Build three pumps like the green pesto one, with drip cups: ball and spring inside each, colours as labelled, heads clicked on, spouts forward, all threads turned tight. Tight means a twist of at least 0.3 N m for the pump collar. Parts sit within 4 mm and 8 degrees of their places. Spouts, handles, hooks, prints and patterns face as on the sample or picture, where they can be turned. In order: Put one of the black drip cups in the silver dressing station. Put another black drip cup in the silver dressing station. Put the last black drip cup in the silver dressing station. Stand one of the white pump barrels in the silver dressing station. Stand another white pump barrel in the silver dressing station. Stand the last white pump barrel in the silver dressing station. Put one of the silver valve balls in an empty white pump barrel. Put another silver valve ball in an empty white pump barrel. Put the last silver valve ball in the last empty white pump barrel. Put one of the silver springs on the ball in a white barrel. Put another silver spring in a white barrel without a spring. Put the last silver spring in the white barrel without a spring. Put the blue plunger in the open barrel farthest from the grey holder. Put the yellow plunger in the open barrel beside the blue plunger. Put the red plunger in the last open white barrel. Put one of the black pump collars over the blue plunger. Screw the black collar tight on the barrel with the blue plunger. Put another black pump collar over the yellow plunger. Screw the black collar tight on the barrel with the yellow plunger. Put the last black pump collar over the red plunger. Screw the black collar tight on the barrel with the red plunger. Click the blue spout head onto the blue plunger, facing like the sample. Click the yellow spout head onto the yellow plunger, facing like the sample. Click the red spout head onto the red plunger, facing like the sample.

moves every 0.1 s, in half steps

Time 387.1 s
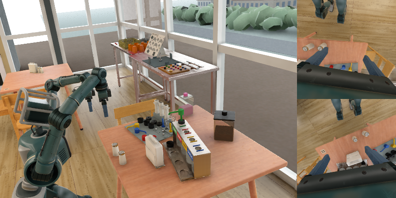C523 R429649567500600500476500597110e386629516 L387675648501600499475501597110e319640675

hold
R500498500 L500498500
R500490500e500490500 L500490500e500490500
R500480500e500478500 L500480500e500478500
R500470500e499468498 L500470500e500468500
R500462500e500462500 L500462500e500462500
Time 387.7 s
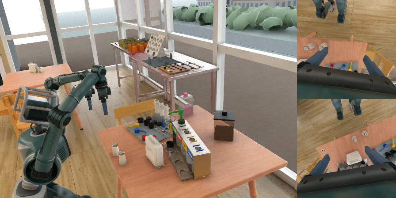C523 R429645567500600500476500597110e386625516 L387671648501600499475501597110e319636675

R500452500e501458504 L500452500e499456498
R500446500e491454513 L500446500e501454498
R500450500e494454508 L500450500e501456498
R498456501e500458500 L500458500e500458500
R500460500e503458497 L500460500e500458500
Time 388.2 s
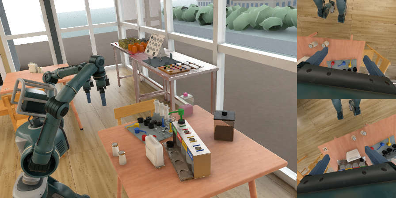C523 R429632567500600500476500597110e386613517 L387659648501600499475501597110e319624675

R502460499e500458500 L500458500e500458500
R502456499e497456503 L500456500e500458500
R500454500e495456504 L500456500e500456500
R498458501e501458498 L500458500e500458500
R500460500e500458500 L500458500e500458500
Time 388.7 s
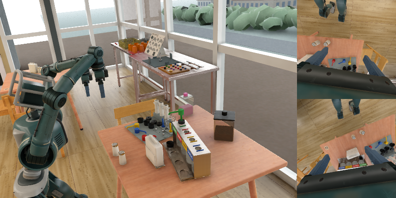C523 R429620567500600500476500597110e385602517 L387647649501600499475501597110e319613675

R502460499e502458499 L500460500e500458500
R500456500e500456500 L500458500e500458500
R498456501e498456501 L500458500e500458500
R500460500e503458497 L500460500e500458500
R500458500e500458500 L500458500e500458500
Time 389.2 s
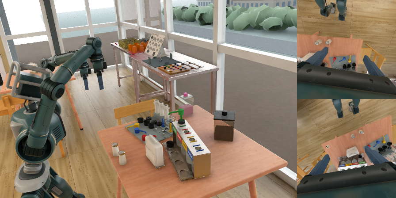C523 R429609567500600500476500597110e385591517 L387636648501600499475501597110e319601675

R500458500e498458501 L500456500e500458500
R500458500e502458499 L500458500e500458500
R500460500e505460496 L500460500e500458500
R500460500e502458499 L500460500e500458500
R500458500e499458502 L500458500e500458500
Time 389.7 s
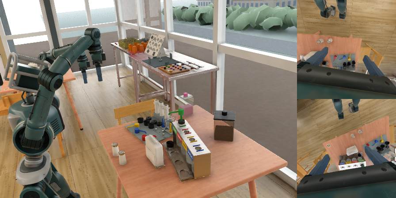C523 R429598567499600500476500597110e386580517 L387625648501600499475501597110e319590675

R500458500e500458500 L500458500e500458500
R500464500e506460492 L500464500e501460502
R500474500e507462488 L500474500e499464504
R502484499e501474491 L500484500e499476504
R500492500
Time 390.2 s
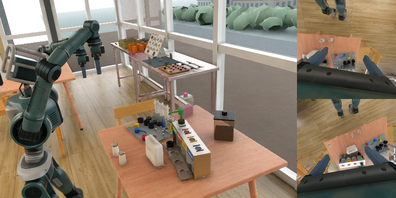C523 R429590567500600500476500597110e386570515 L387617648501600499475501597110e319581676

hold
hold
hold
B501500499
B507498492
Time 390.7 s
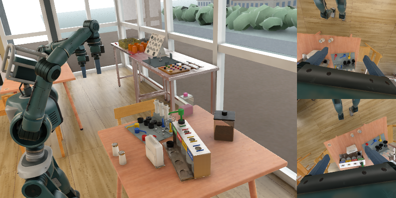C523 R429590567500600500477500597110e386570516 L387617648501600499476501597110e319581676

B517495479
B529491464
B540488450
B549485440
L504500499 B555482432
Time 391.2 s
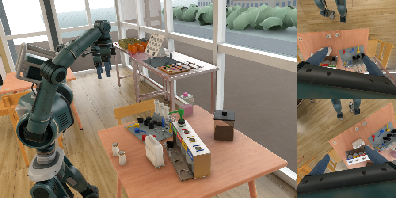C523 R448590548500600500493500600110e396570506 L420617635501600499492501600110e352581674

B559480427
R501500498 B560479425
B559480426
B556481429
B551483436
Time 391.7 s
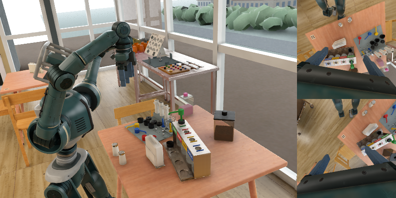C523 R471590510499600500520500598110e410570484 L468617602500600499519501598110e412581657

B543486446
B533490458
B523493471
B511497486
hold
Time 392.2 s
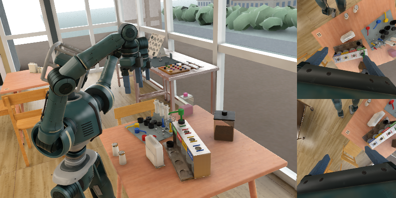C523 R478590492499600500531500595110e414570471 L485617584500600500530500595110e441581643

hold
hold
hold
hold
hold
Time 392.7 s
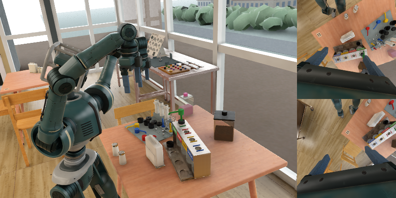C523 R477590493499600500531500595110e414570472 L484617584500600499530501596110e440581643

hold
hold
hold
L501518502500500500460
L500538506500504500500
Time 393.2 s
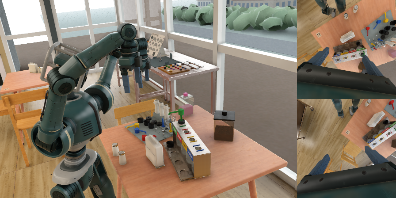C523 R477590493499600500531500595110e414570472 L484619585500600499530501595099e441581644

L499564523501512504500
L498582540502520506500
L498592555502526508500
L498588568502530508500
L498584576504532507500
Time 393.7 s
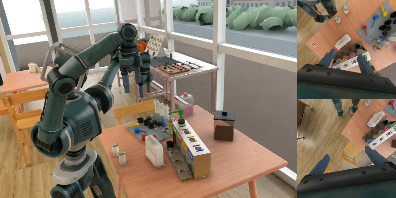C523 R477590493499600500531500595110e414570472 L484641598495600502549501587070e443595656

L499580580504532507500
L498576584506532506500e495602552
L498570582506530506500e486594542
L500550561506524505500e487570527
L500530540505516503500e495554516
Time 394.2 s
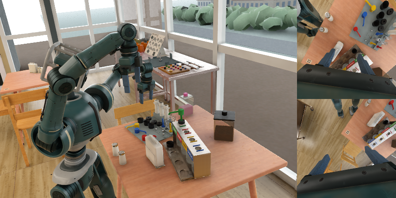C523 R477590493499600500531500595110e414570472 L484658617491599507570501572070e442620668

L501520529504510501500e502556512
L501520529502508501500e499548509
L500522527503510503500e490524507
L500520527503510503500
L500532540505514503500
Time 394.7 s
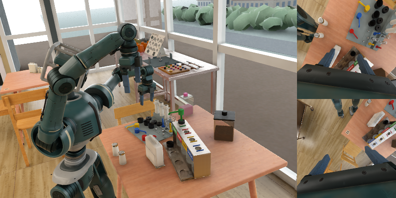C523 R477590493499600500531500595110e414570472 L484664625490599511576501565070e439628671

L500550567506522505500
L497564587506530505500
L499568594507532504500
L499570592507534504500
L500570590507534504500
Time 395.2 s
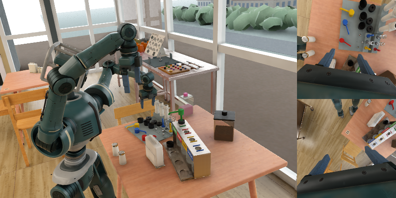C523 R477590493499600500531500595110e414570472 L484681648490598519591501542070e424614671

L502568589509532503500
L503570591509532503500
L502572589509532501500
L502572587509532501500
L503574585509532501500
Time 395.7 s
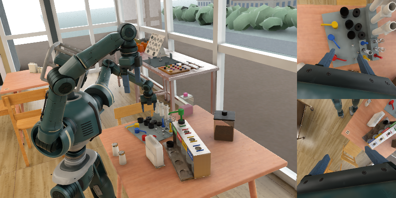C523 R477590493499600500531500595110e414570472 L484700672495595530599501514070e422612670

L504578582508534500500
L503582579508532500500
L503586572508530500500
L503586558508526498500
L503580539506516498500
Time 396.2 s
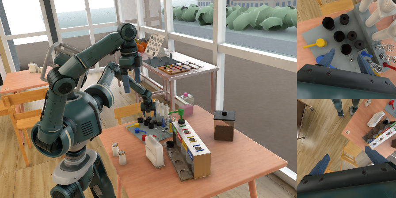C523 R477590493499600500531500595110e414570472 L485722691504593537599500487070e428618671

L502562520502508499500
L502538508
L501516502
hold
hold
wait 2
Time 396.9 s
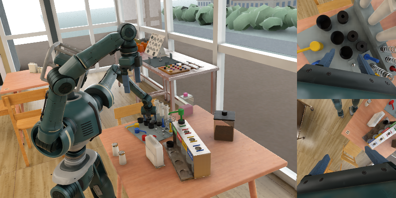C523 R477590493499600500531500595110e414570472 L485729692505593537599500485070e431623672

hold
L503514503499498498500
L506528505
L503536503
L500536500
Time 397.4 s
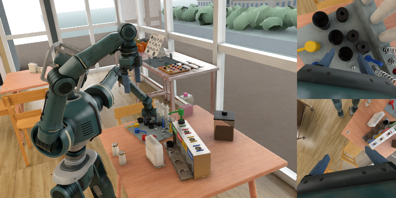C523 R477590493499600500531500595110e414570472 L486734693505593537599500486070e434626672

L500536500
L500534500500498500497
L500528500500498500496
L500520500
L500512500500502500497
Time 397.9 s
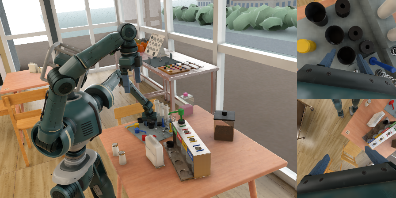C523 R477590493499600500531500595110e414570472 L486742693505593537599500487063e437631672

L500508500
L500504500500500500497
hold
L499500498500500500497
hold
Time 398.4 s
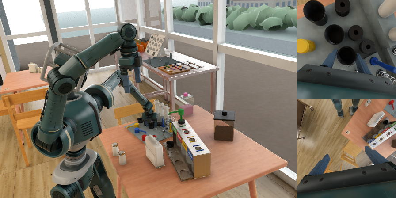C523 R477590493499600500531500595110e414570472 L486742693505593537599500486057e437632672

L500498500500500500497
hold
L500500500500500500497
hold
L500500500500500500497
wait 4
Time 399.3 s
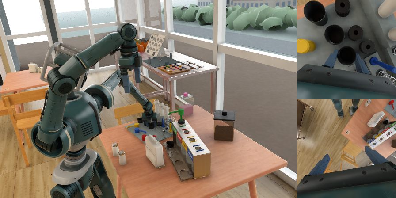C523 R477590493499600500531500595110e414570472 L486742693505593537599500487051e437632672

L500488500
L499474498
L494462494
L487456485500502500500
L486444460500506500500e465458500
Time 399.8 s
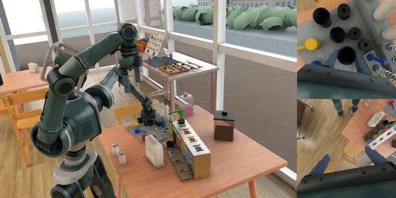C523 R477590493499600500531500595110e414570472 L484734691506593537599500486051e434626672

L489434436500510500500
L497436415500514500500
L507446406500516500500
L517458399500516500500
L523466397500516500500
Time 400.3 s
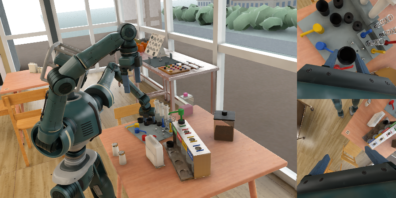C523 R477590493499600500531500595110e414570472 L485719667511593536596499473051e428618671

L527472396500516500500
L527476396500516500500
L531482395500518500500
L532484394500518500500
L534488393500516500500
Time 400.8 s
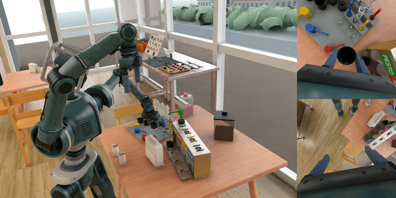C523 R477590493499600500531500595110e414570472 L493714639516593534591500458051e437630671

L535490395500516500500
L537492395500516500500
L537494395498516501500e573588459
L539498396500516500500e576580448
L539500396499516498500
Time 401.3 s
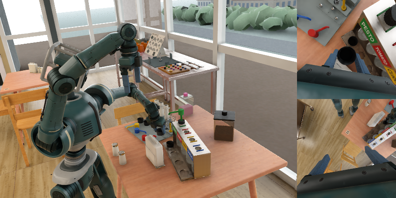C523 R477590493499600500531500595110e414570472 L503712611520593531584500445051e456654662

L539504394500516500500
L541506395500518500500
L541508395500518500500
L542512397499516498500
L544514397499516498500
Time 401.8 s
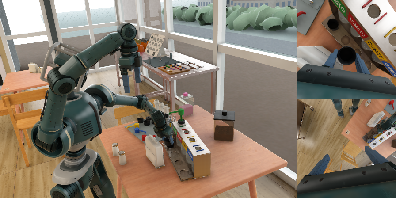C523 R477590493499600500531500595110e414570472 L514715583525593528574500433051e474668640

L544520399500516500500
L545524401500518500500
L546532402499518498500
L547542408498516499500
L548550416498514501500
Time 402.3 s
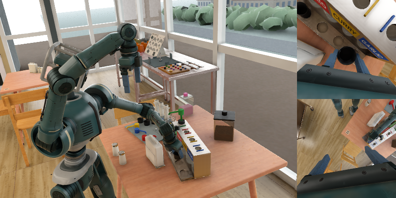C523 R477590493499600500531500595110e414570472 L526723558528593524564500423051e483674616

L542558439500510500500
L532558461499506498500
L520542483
L510524497
L503510503
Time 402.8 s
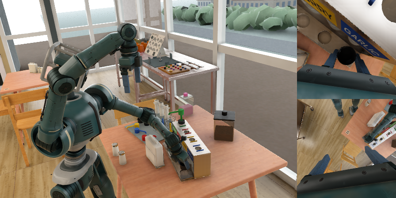C523 R477590493499600500531500595110e414570472 L532734550530593523561500421051e484677605

L501504502
hold
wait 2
L499512502
L499522504
L499528504
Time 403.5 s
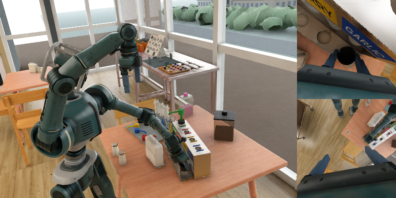C523 R477590493499600500531500595110e414570472 L532736551530593523561500421051e483678605

L500526500
L499522498
L500516500
L500518500
L500520500
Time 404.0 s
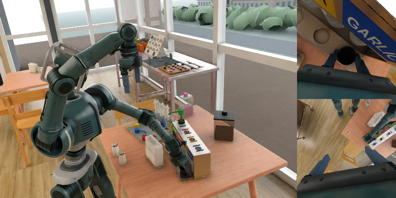C523 R477590493499600500531500595110e414570472 L532742551530593523561500421051e482680604

L500514500
L500506500499500502510
hold
L500502500500500500500
hold
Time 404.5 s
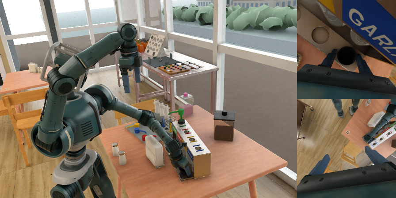C523 R477590493499600500531500595110e414570472 L532744551529593522561500421061e481681604

hold
hold
L500484500
L500468500
L498456501
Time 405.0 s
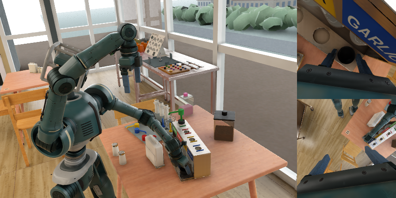C523 R477590493499600500531500595110e414570472 L532740551529593522561500421061e482679605

L494452500500498500508
L485434505500492500500
L476418511500486500500
L466410527500478500500
L461412543502470499500e511466536
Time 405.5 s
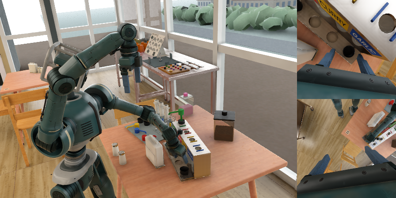C523 R477590493499600500531500595110e414570472 L527722553527593525568499427069e484675609

L458420561502464499500e513448550
L456432574502464501500e511436564
L455442585501464502500e502432577
L455454591501464502500e493430581
L454464598501464502500e482428585
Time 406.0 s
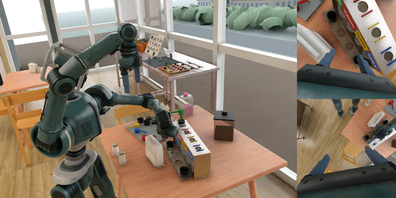C523 R477590493499600500531500595110e414570472 L515705573519593532587499452069e485659627

L456472601502462501500e470432588
L457480605502462501500e460436588
L459486605501464502500e450450582
L459492605501464502500e439470581
L461496604500464500500
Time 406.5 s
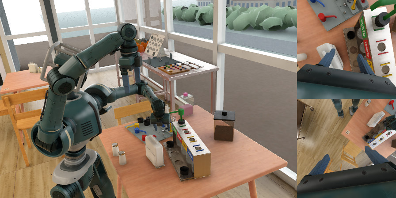C523 R477590493499600500531500595110e414570472 L504699600507593537598500482069e474645649

L461500604500464500500
L463502605502464501500
L465506605502464501500
L464510603500464500500
L464512603500464500500
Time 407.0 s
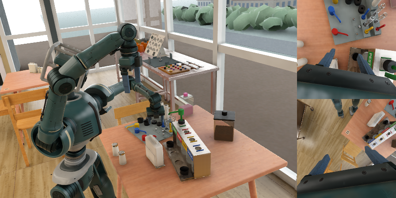C523 R477590493499600500531500595110e414570472 L494700627494592538599500515069e453641666

L466514602502464501500
L468518602502464501500
L470520601500464500500
L470522601500466500500
L470526601502466499500
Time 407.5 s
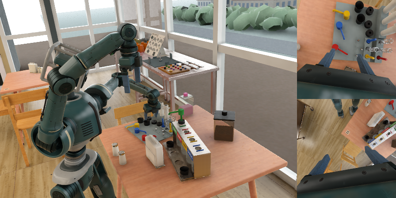C523 R477590493499600500531500595110e414570472 L486705654482592534588500547069e433636673

L472530601502466501500
L474530600501464502500
L475534597500464500500
L477538597502466499500
L479542594502466499500e498504501
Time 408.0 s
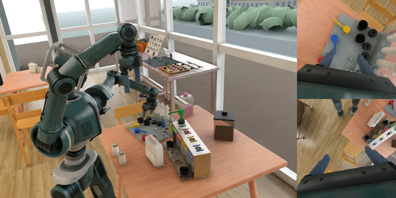C523 R477590493499600500531500595110e414570472 L479714681471592528569500572069e426633674

L482548591500466500500e515512500
L485554588500468500500e530516497
L490560583500472500500e543520495
L495560566500482500500
L503554545502492499500
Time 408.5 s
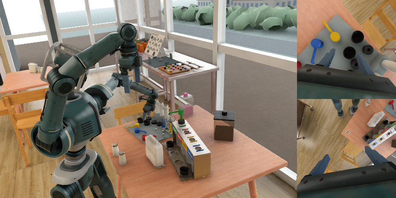C523 R477590493499600500531500595110e414570472 L475728703465592519547500588069e434637673

L505538524
L505522509
L502508501500500500500
hold
hold
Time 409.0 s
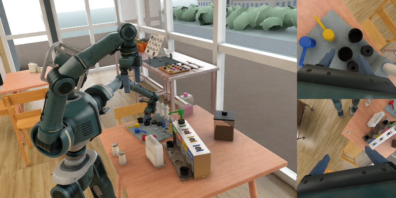C523 R477590493499600500531500595110e414570472 L476734706464591519547500589069e440640671

hold
hold
L499510498
L499522498
L499532498500498500500
L498534501499498498497
